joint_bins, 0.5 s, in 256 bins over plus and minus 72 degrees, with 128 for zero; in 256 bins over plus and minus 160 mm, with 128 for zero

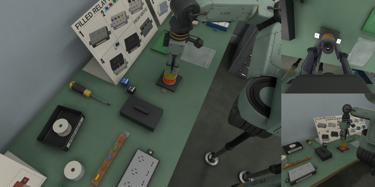R joints 89 103 -63 128 -63 102 -149, 531 -120 117, 0 0 -100, 25 -97 0, 41. Torso joints 508. Base. Camera 403 374 694, 26 -46 -85, -88 -48 -1

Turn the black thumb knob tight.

127 126 129 128 127 130 117 87 128 128 128 128
